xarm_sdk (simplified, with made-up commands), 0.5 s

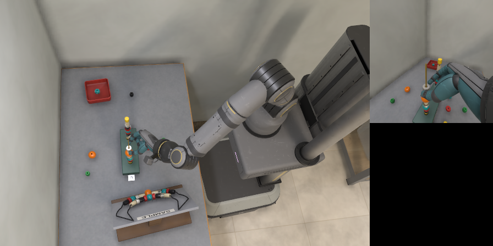R 539 45 927, 67 0 -74, 0 -100 0, 12, tips 13 22 105, 13 56 106, 6 38 53. Base. Camera 570 431 1959, -19 -38 -90, -97 22 11
arm.set_servo_cartesian([538.5, 44.9, 927.1, 179.9, -42.0, 0.2])
arm.set_gripper_position(125)
arm.move_thumb(13.4, 22.4, 104.8)
arm.move_index(12.9, 55.9, 105.5)
arm.move_middle(5.5, 37.9, 52.8)
base.move(0.0, 0.0, 0.0)

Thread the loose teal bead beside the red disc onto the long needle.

arm.set_servo_cartesian([486.5, 14.4, 909.0, 179.9, -42.0, 0.2])
arm.set_gripper_position(207)
arm.move_thumb(13.5, 16.8, 104.8)
arm.move_index(12.9, 61.4, 105.5)
arm.move_middle(5.5, 36.4, 61.5)
base.move(0.2, 0.1, 0.0)
